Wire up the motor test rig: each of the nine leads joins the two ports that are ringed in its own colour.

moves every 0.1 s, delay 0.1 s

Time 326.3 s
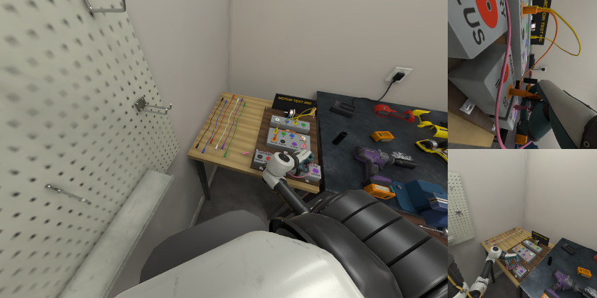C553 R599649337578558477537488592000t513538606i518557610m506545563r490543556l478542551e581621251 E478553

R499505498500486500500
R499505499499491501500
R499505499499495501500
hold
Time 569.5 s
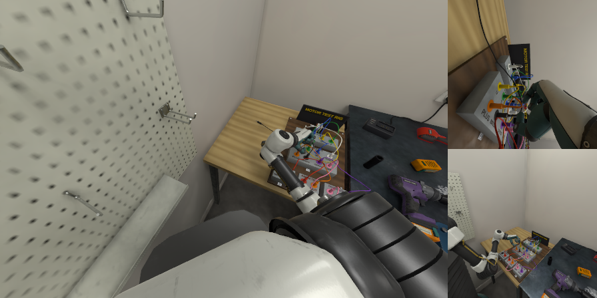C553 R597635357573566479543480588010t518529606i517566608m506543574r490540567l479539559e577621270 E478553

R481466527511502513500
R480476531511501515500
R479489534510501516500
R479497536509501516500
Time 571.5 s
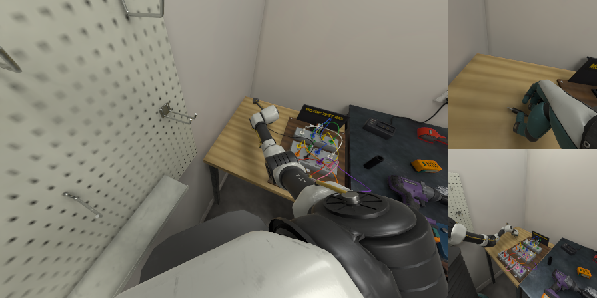C553 R559662423472592527571500571010t518529606i517565608m506543574r490540566l479539559e549607312 E478553

hold
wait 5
R500498498
R500498497
hold
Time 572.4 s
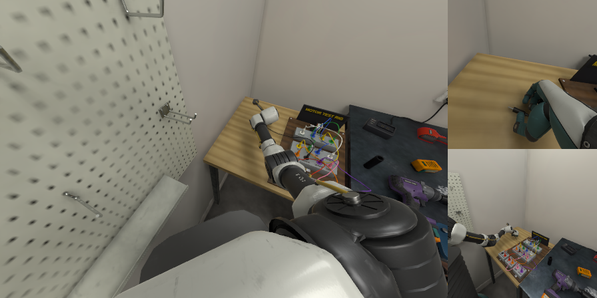C553 R559662424472592528570500571010t518529606i517565608m506543574r490540566l479539559e548607312 E478553

hold
hold
R499502497
R499507496
R499508497
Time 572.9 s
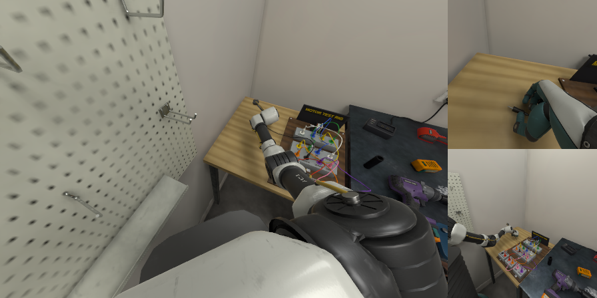C553 R559664423472592528570500571010t518529606i517565608m506543574r490540566l479539559e548607312 E478553

R499505498
hold
R499500498
hold
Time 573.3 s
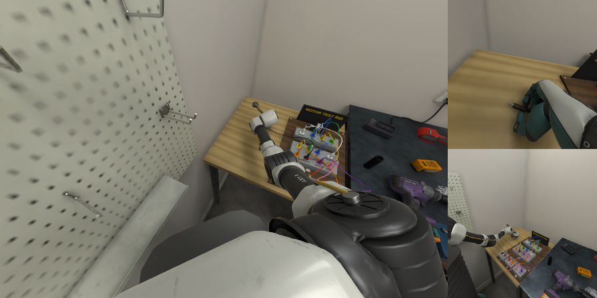C553 R559666423472592528570500571010t518529606i517565608m506543574r490540566l479539559e548607312 E478553

Ri500499500
Rt500505500i501495500
hold
R499500498i501495500
Ri500495500
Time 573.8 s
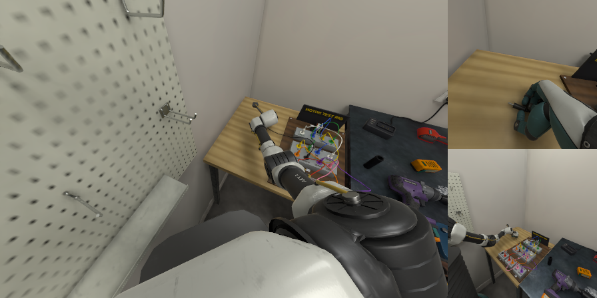C553 R559666423472592528570500571004t518533606i518561608m506543574r490540566l479539559e548607312 E478553

Ri500495500
Rt499502500i500495500
Rt500498500i500499500
Rt500503498i501496498m500500499r500500499l500500499
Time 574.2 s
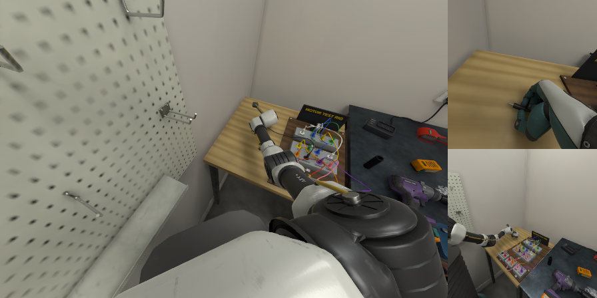C553 R559666423472592528570500571001t518534606i518557608m506543574r490540566l479539559e548607312 E478553

Rt501507496i502493495m500500497r500500497l501500497
R499500498t501510495i502491494
Ri501492495m500500497r500500497l501501497
Rt501510496i501491496m500500497r500500497l501500497
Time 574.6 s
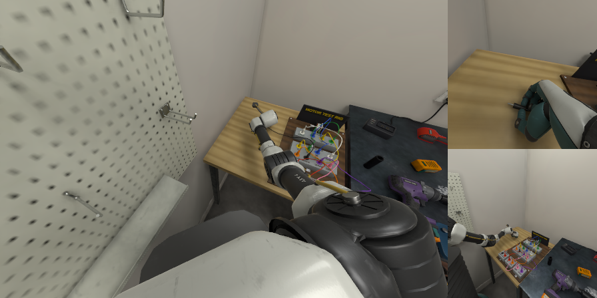C553 R559666423472592528570500571000t518535605i520556607m506543572r490540564l479539557e548607312 E478553

R500497498500500499500t501511495i502489495m500500497l500500498
R501489496500499497500t502514493i503486493m500500497r500500497l500500498
R502480492500497495500t501513493i501487492m500500497l500500498
R503474485500494492500t501509496i498491495m500500497r500501497l500501498
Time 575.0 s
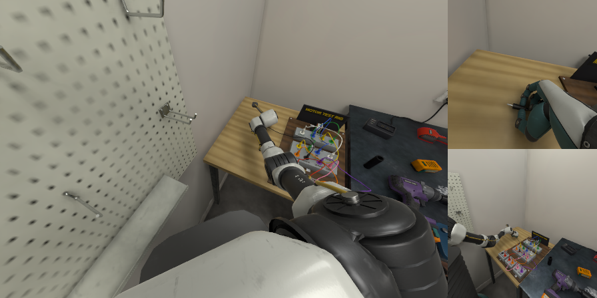C553 R560663421475593527569497572000t518535606i519555608m506543567r490540560l479539553e549609309 E478553

R503474477500492488500t501506497i500494497m500500497r500501497l500501498
R503474471500491485500t501508496i501492496m500500497
R503475468500490484500t502510495i502491494m500501498r500501498l500501499
R503475467500489484500t502512494i503489493
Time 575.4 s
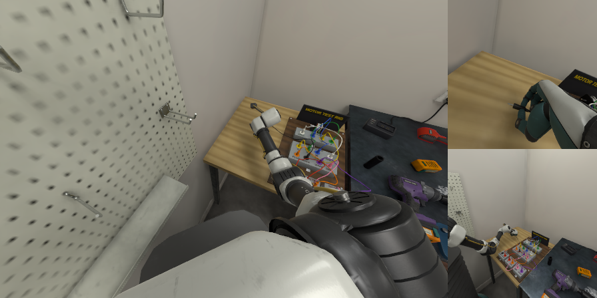C553 R562653411491596525558485580000t518535606i519555608m506544564r490541557l478541551e557617298 E478553

R503475466500489484500t502513493i503488492m500502499r500501499l500501499
R502475465500489484500t502515491i503487491r499502499
R502475464500489484500t502516491i503486490
R502476463500489484500t502517491i503484490
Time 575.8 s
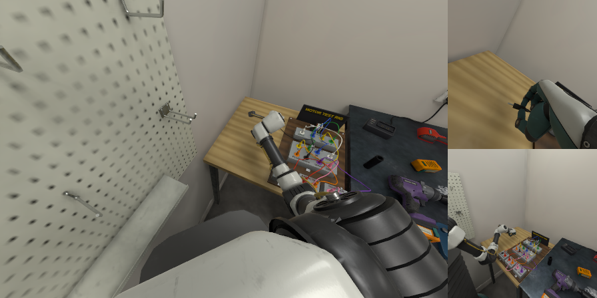C553 R563644398508597525542474587000t518535606i519555608m506545563r490543556l478542551e563621288 E478553

R502476463500490484500
R501476462501490484500
R501477462501489483500
R500478462500489483500
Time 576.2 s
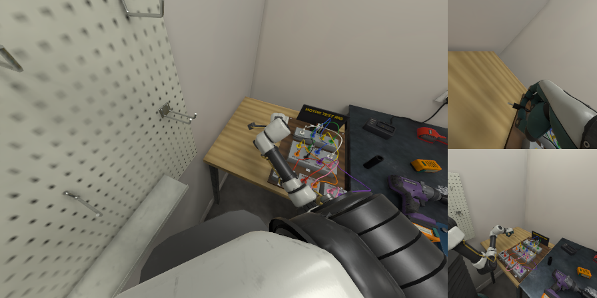C553 R565633380529591529518465592000t518536606i519556608m506545563r489543556l478542550e575622272 E478553

R500479463499490484500
R499480462499490484500
R499482463500490483500
R499484463500490483500
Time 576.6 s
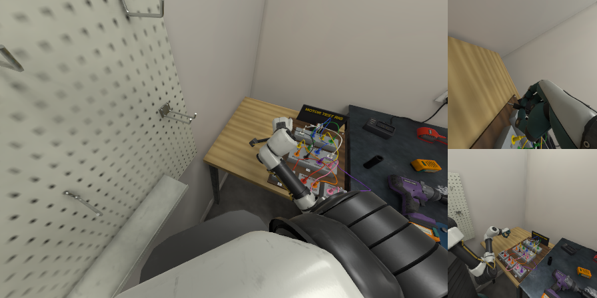C553 R566626367543584533498464593000t518536606i519556608m506545563r489543556l478542550e581620264 E478553

R499487464499490484500
R499490464498490484500
R499495466497490484500
R499502468496489484500
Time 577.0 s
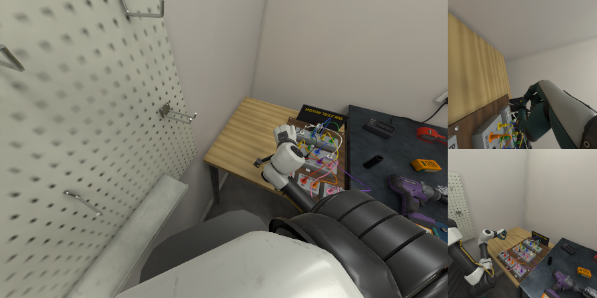C553 R567621350557571540473470591000t518536606i519556608m506545563r489543556l478542550e590615247 E478553

R500509471495489485500t502515492i502485490
R501519474494489486500t502511494i502489493
R502527477493489486500t502507496i501492495
R502534482493490488500
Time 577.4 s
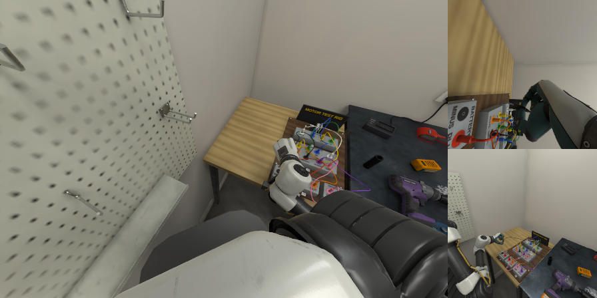C553 R568626340564563545456483588000t518536606i518556608m506545563r489543556l478542550e595609237 E478553

R502536487494492491500
R500533492496494495500
R499525497498497498500
R498515500
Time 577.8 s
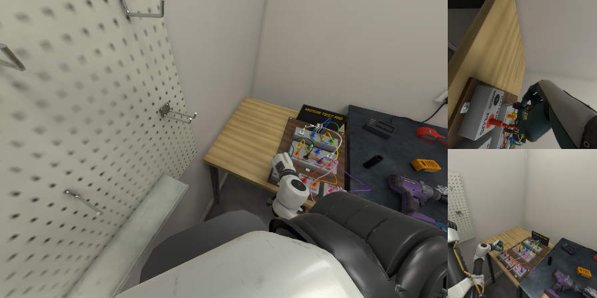C553 R569640335566558547445494583000t519535606i519555608m506545563r489543556l478542550e593606227 E478553

R498506501
R498502500
hold
hold
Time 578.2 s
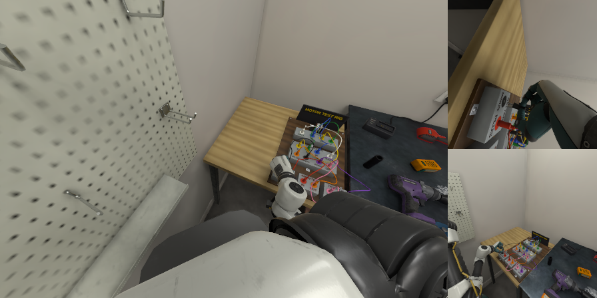C553 R569644335566558547445494583000t519535606i519555608m506545563r489543556l478542550e591608225 E478553

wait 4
R497499503
R497500503
hold
hold
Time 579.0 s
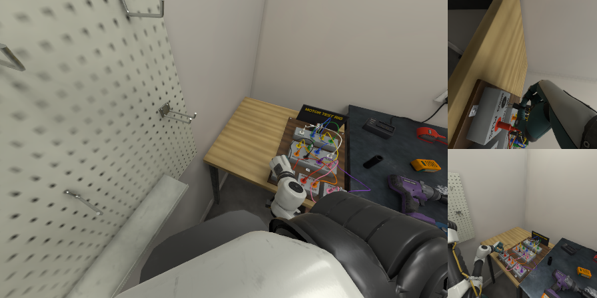C553 R569644335566558547445495583000t519535606i519555608m506545563r489543556l478542550e590609225 E478553

R499499501
R500500504499500499500
R501502506498500499500
R500504505
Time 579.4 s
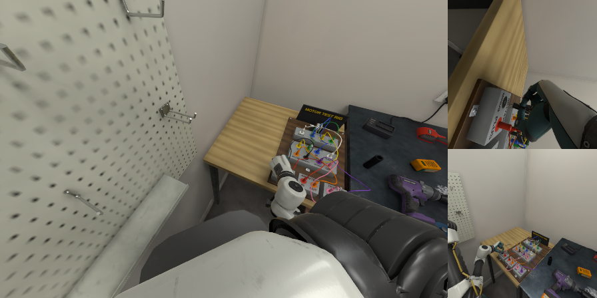C553 R569644336566559547445496584000t519535606i519555608m506545563r489543556l478542550e590609226 E478553

R498505502
R498504500t500508496i501491494
R498503500
R497503499t501510495i502489493
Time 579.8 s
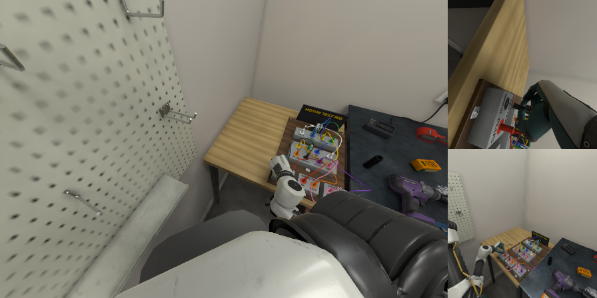C553 R569646337566559546445496583000t518535606i519555608m506545563r489543556l478542550e589610227 E478553

R496502498t503512494i503488492
R495501497t503514494i503486491
R494501497t504516492i504485489
R494501496t504517491i504483488
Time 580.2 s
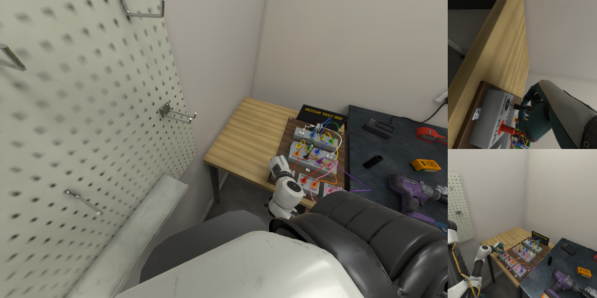C553 R568646336566559547445496583000t517536606i519556608m506545563r489543556l478542550e587611226 E478553

R494502496t504518490i504482487
hold
R497501500
hold
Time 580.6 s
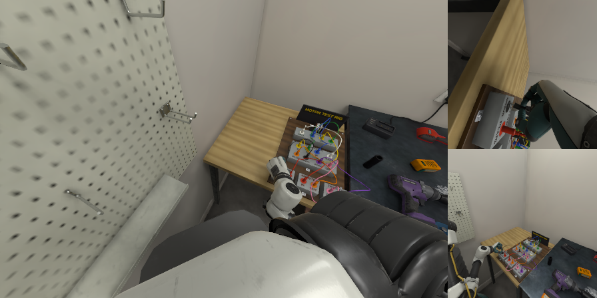C553 R567646335566559546445496583000t518536606i519556608m506545563r489543556l478542550e584612224 E478553

hold
R499501500
hold
hold
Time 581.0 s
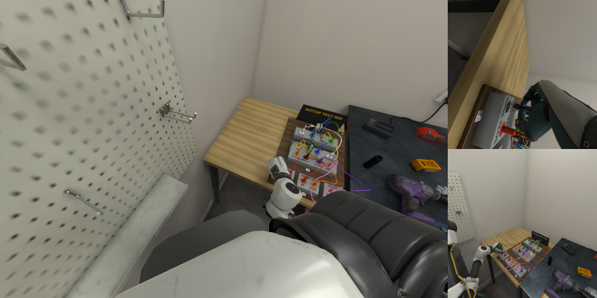C553 R566646335566559546445496583000t518536606i519556609m506545563r489543556l478542550e583613223 E478553

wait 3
R499498500
R499496500
R499494501
R498493501t502513493i503485489
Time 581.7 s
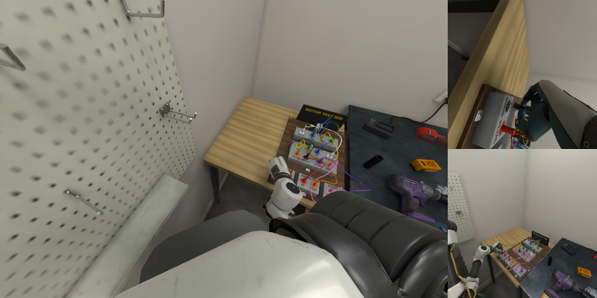C553 R567646335566559546445496584000t518536606i519556609m506545563r489543556l478542550e584612223 E478553

R498494500t502509496i502489493m500500499r500501499l500501500
Rt502507497i502491494r500500499
hold
Ri500490493
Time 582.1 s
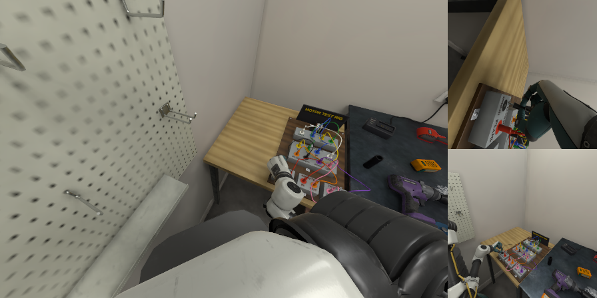C553 R567644335566559546445496583000t519535606i520555608m506545562r490543555l478542550e584612223 E478553

hold
hold
hold
hold
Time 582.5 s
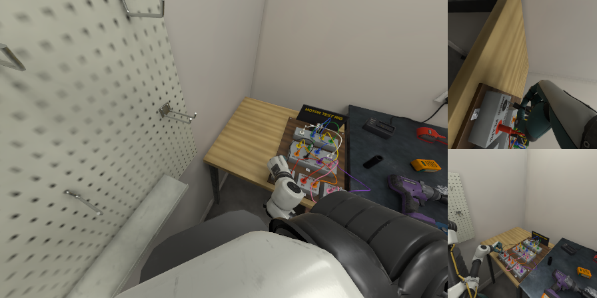C553 R567644335566559546445496583000t519535607i519555608m506545562r490543555l478543550e584612223 E478553

hold
hold
R504500503496500497500
R509501506493500495500
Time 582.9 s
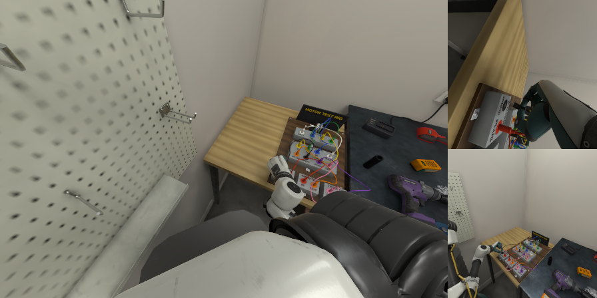C553 R568644335567559545445499584000t519535607i519555608m506545562r490543555l478543550e585612225 E478553

R507503505494499496500
R502504502
R498504500
R497503500
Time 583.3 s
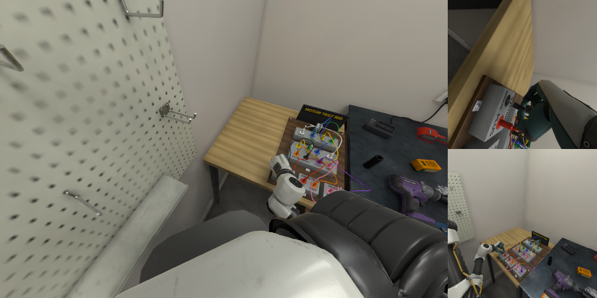C553 R570646336569559542444505583000t519535607i519555608m506545562r490543555l478543550e588611227 E478553

R498502500
R498501500
R497500500
R495499499
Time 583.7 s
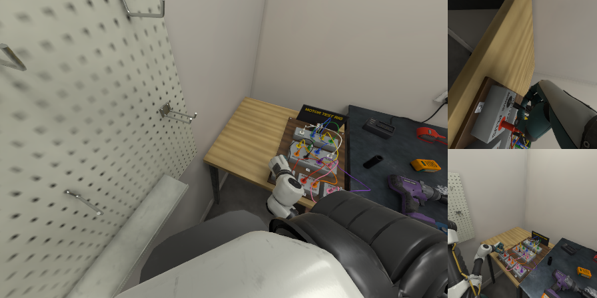C553 R569647336569559543444505583000t519535607i519555608m506545562r490543555l478543550e586612227 E478553

R494499497t500510495i502490493m500500501r500500501l501499501
R494499497t501512494i503488492
R494499497t501514493i503486491
R494499497t502516491i504484489
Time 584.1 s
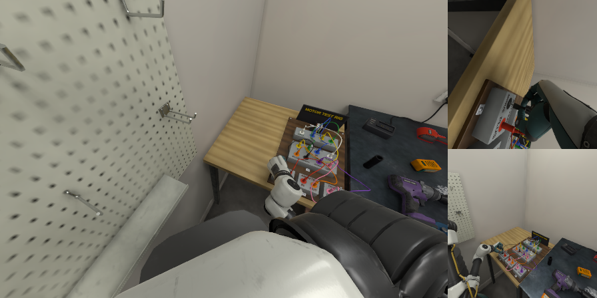C553 R568646335569559543445505583000t518535607i519556608m506545562r490543556l478542551e582614224 E478553

Rt502517490i504483487
Rt503518489i505482486
hold
hold
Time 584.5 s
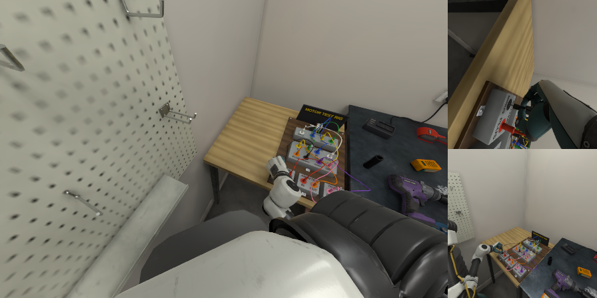C553 R567646335569558543445505583000t518536607i518556609m506545562r490543556l478542551e581614224 E478553

hold
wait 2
R498500499500501500500t503522485i505478481
R498501499501502500500t504523484i506477480
R497502499501504501500
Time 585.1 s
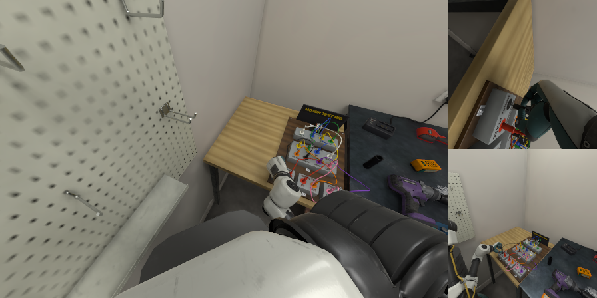C553 R567646334569558542445505583000t518536607i518556609m506545562r490543556l478542551e579615223 E478553

R497503499501505501500
R498504499500505501500
R498506499500505501500
R498507499500505501500
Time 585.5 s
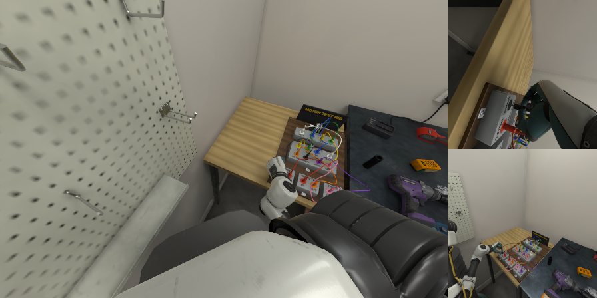C553 R567647334572558539450503587000t518536607i518556609m506545562r490543556l478542551e575618223 E478553

R498505499500505501500
R499504499499504501500
R500504499
R500504499499501500500
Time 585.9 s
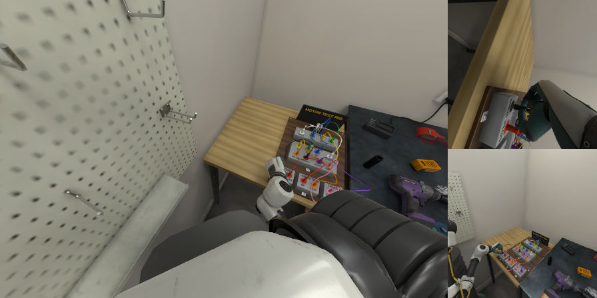C553 R567648334573558535456502590000t518536607i518556609m506545563r490543556l478542551e572619223 E478553

hold
hold
hold
hold
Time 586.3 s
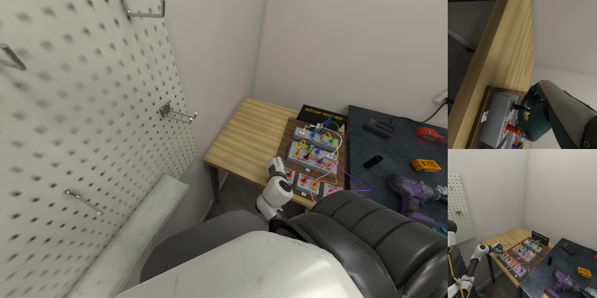C553 R567648334573558535456502590000t517536607i518556609m506545563r490543556l478542551e572619223 E478553

R499503499
hold
R499504499500499500500
R500506499501497501500t504524483i506476480
R500508498502494501500t505524483
R501510498502490501500
